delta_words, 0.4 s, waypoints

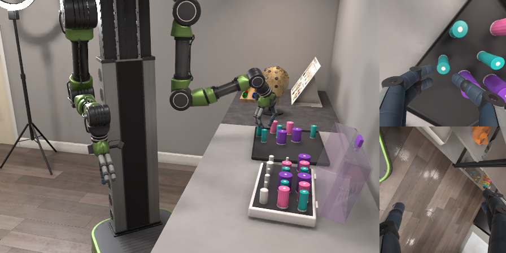R -301 603 1154, 21 87 -45, 37 -50 -79, 126, tips 0 -75 146, 12 74 147, -12 74 147. L 358 539 1588, 0 100 -1, 92 0 39, 31, tips 0 24 145, 12 -24 147, -12 -23 146. Base. Camera 636, 0 33 94, 100 0 0

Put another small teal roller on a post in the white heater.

R right 0i500500500m500500500 L right 1 down 32 away 7 ccw 1 open 1t500501500i500500500m500500500 B500500500
